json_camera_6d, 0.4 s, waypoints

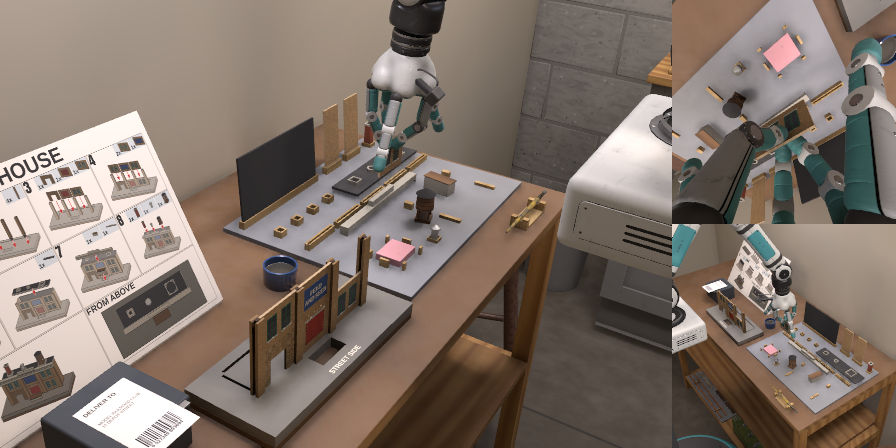R 89 -134 1261, -14 84 52, -83 -38 40, 1, tips 0 -7 146, 97 -31 142, 6 7 147, -6 7 147, -100 -33 140. Base. Camera 690, 4 -87 -49
{"arm": {"position": [0.089, -0.134, 1.261], "rotation": [-0.535, 0.382, -0.753, -0.834, -0.382, 0.399], "gripper": 0.001, "thumb": [0.000, -0.007, 0.146], "index": [0.097, -0.031, 0.142], "middle": [0.006, 0.007, 0.147], "ring": [-0.006, 0.007, 0.147], "little": [-0.100, -0.033, 0.140]}, "base": [0.000, 0.000, 0.000]}

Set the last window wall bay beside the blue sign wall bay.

{"arm": {"position": [0.052, -0.094, 1.129], "rotation": [-0.537, 0.362, -0.762, -0.831, -0.382, 0.405], "gripper": 0.000, "thumb": [0.000, 0.004, 0.139], "index": [0.100, -0.032, 0.140], "middle": [-0.003, -0.004, 0.139], "ring": [0.003, -0.004, 0.139], "little": [-0.100, -0.033, 0.139]}, "base": [0.000, 0.000, 0.000]}
